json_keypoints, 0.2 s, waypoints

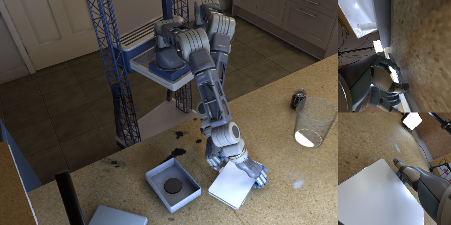R 821 -385 1, -5 -1 -100, 98 18 -5, 0, tips 54 80 67, 19 69 88, 4 71 93, -11 67 89. L 724 -412 18, 70 7 -71, -17 98 -7, 27, tips 14 -5 103, 17 -52 105, 6 -37 62, -8 -28 56. Camera 1105 -976 909, -56 49 -67, 71 70 -8
{"right": {"points": [827.5, -384.0, 120.8, 811.1, -386.5, 1.5, 830.8, -382.9, 0.4], "thumb": [54.5, 80.4, 66.5], "index": [19.4, 68.7, 87.7], "middle": [4.0, 70.7, 92.9], "ring": [-10.7, 67.0, 89.1]}, "left": {"points": [639.5, -421.1, 102.9, 719.7, -389.3, 16.2, 727.6, -435.5, 19.3], "thumb": [14.3, -5.0, 103.5], "index": [17.5, -52.1, 104.9], "middle": [5.6, -36.8, 62.2], "ring": [-8.2, -27.8, 56.4]}}

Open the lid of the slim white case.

{"right": {"points": [826.0, -384.2, 118.9, 809.4, -386.7, -0.3, 829.0, -383.1, -1.4], "thumb": [54.5, 80.4, 66.4], "index": [19.3, 67.6, 87.6], "middle": [4.2, 70.8, 93.8], "ring": [-10.7, 65.6, 89.0]}, "left": {"points": [641.3, -421.0, 102.9, 721.7, -389.7, 16.3, 729.5, -435.2, 19.5], "thumb": [12.9, -5.4, 103.4], "index": [17.3, -51.8, 104.8], "middle": [5.6, -36.8, 61.9], "ring": [-8.2, -27.8, 56.5]}}
